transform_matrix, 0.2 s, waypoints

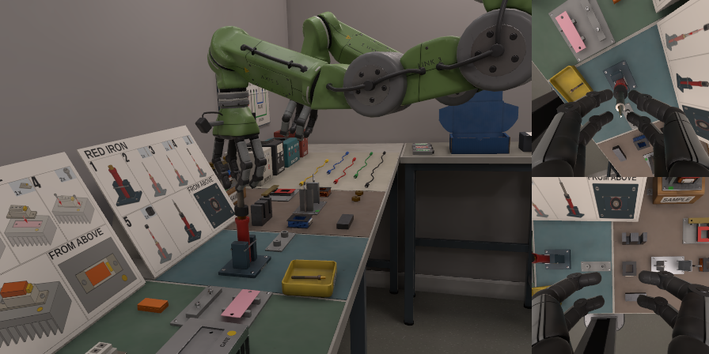R 511 -195 235, 30 0 -96, 0 -100 0, 45, tips 18 -31 130, 18 31 131, -18 30 131, -18 -30 130. L 560 54 182, 0 0 -100, 88 -47 0, 20, tips 18 18 146, 18 -18 147, -18 -18 147, -18 18 147. Base. Camera 211 882 382, 33 -92 -21, -95 -32 -6
right matrix: 0.955 0.003 0.296 0.511 0.004 -1.000 -0.003 -0.195 0.296 0.004 -0.955 0.235; gripper: 0.045; thumb: 0.018 -0.031 0.130; index: 0.018 0.031 0.131; middle: -0.018 0.030 0.131; ring: -0.018 -0.030 0.130
left matrix: 0.467 0.884 -0.001 0.560 0.884 -0.467 0.003 0.054 0.002 -0.003 -1.000 0.182; gripper: 0.020; thumb: 0.018 0.018 0.146; index: 0.018 -0.018 0.147; middle: -0.018 -0.018 0.147; ring: -0.018 0.018 0.147
base: 0.000 0.000 0.000

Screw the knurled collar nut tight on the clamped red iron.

right matrix: 0.956 0.011 0.294 0.511 0.010 -1.000 0.003 -0.195 0.294 0.000 -0.956 0.234; index: 0.018 0.031 0.130; middle: -0.018 0.030 0.130; ring: -0.018 -0.030 0.131
left matrix: -0.335 0.942 -0.002 0.561 0.942 0.335 0.002 0.055 0.002 -0.001 -1.000 0.171; gripper: 0.022; index: 0.018 -0.018 0.146; middle: -0.018 -0.017 0.146; ring: -0.018 0.017 0.146
